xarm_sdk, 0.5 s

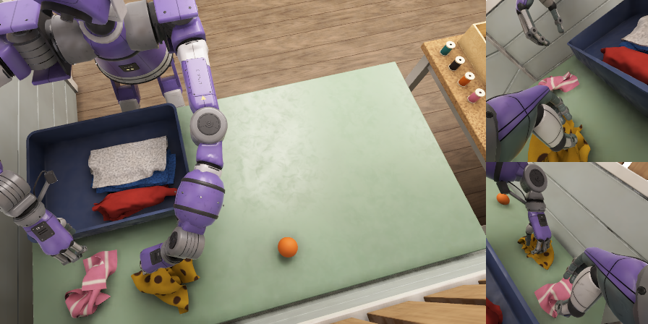R 548 -203 173, 0 1 -100, 93 37 0, 42, tips 15 18 124, 21 75 125, 4 75 125, -12 76 122. L 627 -20 51, 0 0 -100, -4 100 0, 27, tips 15 -26 124, 21 -67 125, 4 -67 125, -12 -68 122. Base. Camera 771 187 1040, -36 9 -93, 24 97 1
right.set_servo_cartesian([547.8, -203.1, 172.7, 179.9, -0.3, 111.4])
right.set_gripper_position(374)
right.move_thumb(14.8, 18.0, 124.2)
right.move_index(21.0, 75.3, 125.3)
right.move_middle(3.9, 75.3, 125.5)
right.move_ring(-12.4, 75.5, 121.6)
left.set_servo_cartesian([626.8, -19.8, 51.0, -179.8, 0.1, -177.6])
left.set_gripper_position(235)
left.move_thumb(14.9, -25.8, 124.5)
left.move_index(21.2, -67.2, 125.3)
left.move_middle(3.9, -67.5, 125.2)
left.move_ring(-12.3, -68.0, 121.8)
base.move(0.0, 0.0, 0.0)

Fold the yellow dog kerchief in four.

right.set_gripper_position(378)
right.move_thumb(15.0, 18.1, 124.3)
right.move_index(20.9, 75.5, 125.0)
right.move_ring(-12.9, 75.9, 121.5)
left.set_servo_cartesian([626.7, -19.7, 44.0, -179.8, 0.1, -177.6])
left.set_gripper_position(243)
left.move_thumb(14.6, -26.2, 124.6)
left.move_index(21.3, -68.0, 125.3)
